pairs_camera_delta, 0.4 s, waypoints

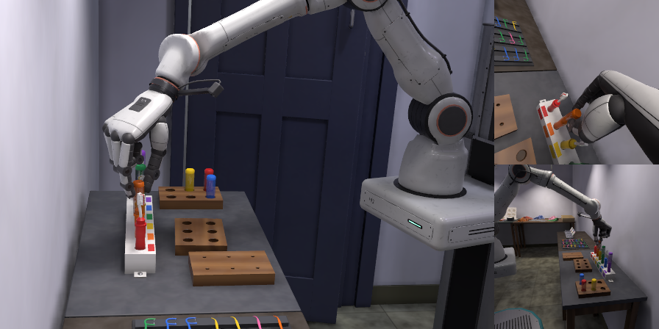R -220 44 1362, -6 96 27, -66 17 -73, 8, tips 21 48 175, 22 89 179, 9 64 89, -14 61 80, -31 59 72. Base. Camera 588, 6 -96 -28

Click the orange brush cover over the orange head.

position x=+1 y=-9 z=-2 rotation rx=+0.1 ry=+0.0 rz=-0.1 grip=+20 thumb thumb_x=+1 thumb_y=-16 thumb_z=+1 index index_x=+0 index_y=+12 index_z=-1 middle middle_x=+0 middle_y=-2 middle_z=+10 ring ring_x=+0 ring_y=-3 ring_z=+8 little little_x=+1 little_y=-3 little_z=+7 | base forward=+0 left=+0 turn_left=+0.0
